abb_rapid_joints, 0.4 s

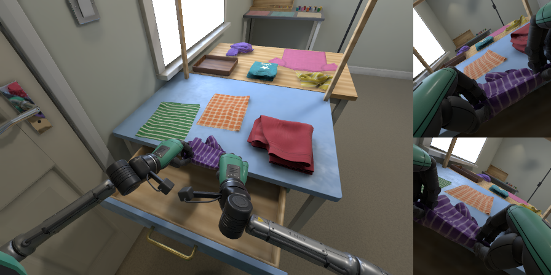R joints 46 22 -78 110 -23 -74 89, 484 75 813, 47 22 -85, 88 -1 48, 0, tips 17 44 122, 21 58 125, 5 56 125, -13 53 122, -28 54 110. L joints -2 48 -14 122 19 -28 34, 500 189 812, 43 -27 -86, -86 18 -48, 0, tips 16 -44 122, 20 -58 125, 4 -57 124, -12 -53 121, -27 -55 109. Torso joints 222. Base. Head 14 36. Camera 151 22 1276, 69 20 -69, 24 -97 -4
T_ROB_R: MoveAbsJ [45.7,21.9,-78.3,110.2,-23.1,-73.6,89.1], vmax, fine, tool0;
T_ROB_R: g_MoveTo 0.0;
T_ROB_R: Set_thumb [16.5,44.5,121.7];
T_ROB_R: Set_index [21.0,57.6,124.8];
T_ROB_R: Set_middle [4.5,55.6,124.5];
T_ROB_R: Set_ring [-12.7,52.6,121.6];
T_ROB_R: Set_little [-28.0,54.2,109.5];
T_ROB_L: MoveAbsJ [-2.5,48.0,-13.9,122.3,18.8,-28.4,34.5], vmax, fine, tool0;
T_ROB_L: g_MoveTo 0.0;
T_ROB_L: Set_thumb [16.3,-43.6,122.0];
T_ROB_L: Set_index [20.2,-58.1,124.9];
T_ROB_L: Set_middle [3.7,-56.5,124.3];
T_ROB_L: Set_ring [-12.5,-53.0,121.1];
T_ROB_L: Set_little [-27.3,-54.8,109.3];
Set_torso [221.9];
Set_base [0.0,0.0,0.0];
Set_head [14.2,35.6];

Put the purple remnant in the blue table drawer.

T_ROB_R: MoveAbsJ [42.3,25.3,-80.9,115.0,-27.7,-75.5,91.4], vmax, fine, tool0;
T_ROB_R: Set_thumb [17.5,55.3,117.4];
T_ROB_R: Set_index [20.4,48.1,121.3];
T_ROB_R: Set_middle [4.7,52.2,123.0];
T_ROB_R: Set_ring [-12.7,53.2,121.6];
T_ROB_R: Set_little [-27.9,54.2,109.5];
T_ROB_L: MoveAbsJ [-10.7,44.5,-11.6,126.5,12.7,-27.8,34.8], vmax, fine, tool0;
T_ROB_L: Set_thumb [16.8,-55.0,117.2];
T_ROB_L: Set_index [20.0,-48.2,121.1];
T_ROB_L: Set_middle [4.0,-52.9,122.7];
T_ROB_L: Set_ring [-12.5,-53.4,121.6];
T_ROB_L: Set_little [-27.4,-55.6,109.3];
Set_base [-0.1,0.0,0.0];
